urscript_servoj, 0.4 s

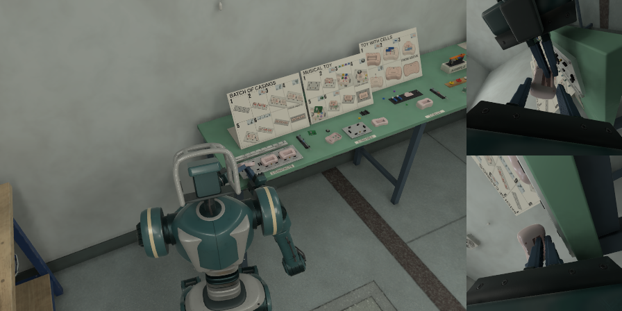R joints -17 14 2 124 -111 11 55, 472 -222 866, 95 27 16, 7 31 -95, 6. L joints 31 5 -55 101 -157 27 -127, 463 -184 892, 51 -86 -6, 58 39 -72, 49. Torso joints 287. Base. Camera -866 30 2242, 72 -10 -68, -19 -98 -6
servoj([-0.2955, 0.2505, 0.0335, 2.1565, -1.9412, 0.1994, 0.9523]) # right
rq_move(241) # right
servoj([0.5443, 0.0938, -0.9633, 1.7706, -2.7440, 0.4734, -2.2122]) # left
rq_move(140) # left
set_torso([0.287])
set_base([0.000, 0.000, 0.0000])

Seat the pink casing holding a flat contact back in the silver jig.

servoj([-0.2942, 0.2470, 0.0346, 2.1573, -1.9441, 0.2026, 0.9533]) # right
rq_move(236) # right
servoj([0.5449, 0.0942, -0.9635, 1.7702, -2.7432, 0.4725, -2.2109]) # left
rq_move(154) # left
